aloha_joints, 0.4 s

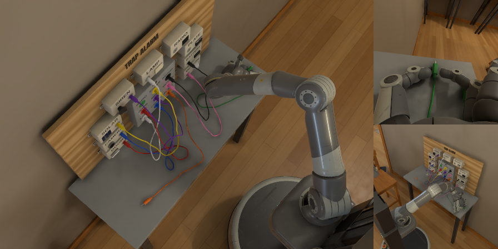R joints 31 47 40 96 124 -103 67, 642 -259 16, 1 -84 -54, -99 -10 14, 17, tips 0 -22 157, 30 125 157, 0 18 159, -30 122 160. Torso joints 502. Base. Camera 234 574 1490, 26 -28 -92, -70 -71 3
[0.548, 0.820, 0.699, 1.680, 2.166, -1.798, 1.171, 0.11, 0.000, -0.022, 0.157, 0.030, 0.125, 0.157, 0.000, 0.018, 0.159, -0.030, 0.122, 0.160, 0.502, 0.000, 0.000, 0.000]

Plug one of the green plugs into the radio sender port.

[0.552, 0.828, 0.694, 1.676, 2.153, -1.788, 1.166, 0.12, 0.000, -0.022, 0.159, 0.030, 0.125, 0.157, 0.000, 0.019, 0.161, -0.030, 0.122, 0.160, 0.502, 0.000, 0.000, 0.000]
